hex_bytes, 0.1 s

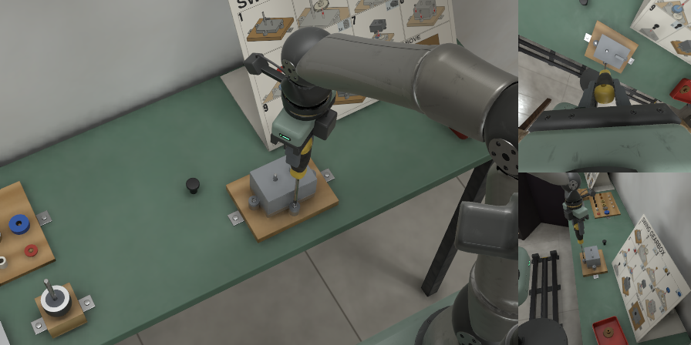R 75 1112 690, -1 100 -1, 51 2 86, 31. Camera 1331, 1 86 50, 100 -1 0

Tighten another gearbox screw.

7FE7FD7FA8027F6550C58
